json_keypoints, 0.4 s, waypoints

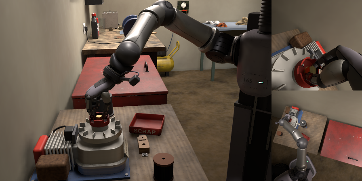R 620 -271 158, 0 0 -100, 83 -56 0, 6, tips 12 26 105, 13 51 105, 6 38 59, -8 35 51. Base. Camera 1072 286 502, -70 -63 -35, -66 75 -3
{"arm": {"points": [620.0, -270.7, 278.3, 608.9, -263.8, 158.3, 630.3, -278.4, 158.3], "thumb": [12.5, 26.2, 104.7], "index": [13.4, 51.5, 105.2], "middle": [5.6, 37.9, 58.9], "ring": [-8.3, 35.0, 51.3]}, "base": [0.0, 0.0, 0.000]}

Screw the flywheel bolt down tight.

{"arm": {"points": [620.0, -270.4, 278.8, 606.7, -262.0, 158.8, 632.5, -279.5, 158.8], "thumb": [6.6, 23.1, 104.4], "index": [19.0, 55.0, 105.2], "middle": [5.6, 37.8, 59.0], "ring": [-8.3, 35.0, 50.6]}, "base": [0.0, 0.1, 0.000]}
